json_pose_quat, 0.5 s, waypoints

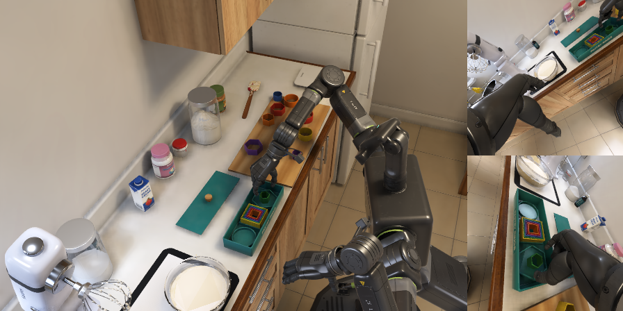R 451 -124 70, 0 0 -100, 78 63 0, 36, tips 15 11 124, 15 82 125, 7 43 74, -10 41 66, -21 39 60. L 302 374 283, 0 0 -100, -94 34 0, 96, tips 15 12 123, 21 -106 124, 4 -106 125, -13 -107 122, -28 -104 102. Base. Camera 372 1023 1331, 11 -72 -69, -99 -10 -6
{"right": {"position": [0.451, -0.124, 0.070], "rotation": [0.001, 0.433, 0.901, -0.002], "gripper": 0.036, "thumb": [0.015, 0.011, 0.124], "index": [0.015, 0.082, 0.125], "middle": [0.007, 0.043, 0.074], "ring": [-0.010, 0.041, 0.066], "little": [-0.021, 0.039, 0.060]}, "left": {"position": [0.302, 0.374, 0.283], "rotation": [0.000, -0.574, 0.819, 0.000], "gripper": 0.096, "thumb": [0.015, 0.012, 0.123], "index": [0.021, -0.106, 0.124], "middle": [0.004, -0.106, 0.125], "ring": [-0.013, -0.107, 0.122], "little": [-0.028, -0.104, 0.102]}, "base": [0.000, 0.000, 0.000]}

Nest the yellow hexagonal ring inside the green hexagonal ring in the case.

{"right": {"position": [0.465, -0.211, 0.105], "rotation": [0.002, 0.388, 0.922, -0.002], "ring": [-0.010, 0.040, 0.066]}, "left": {"position": [0.302, 0.373, 0.284], "rotation": [0.001, -0.574, 0.819, 0.000]}}
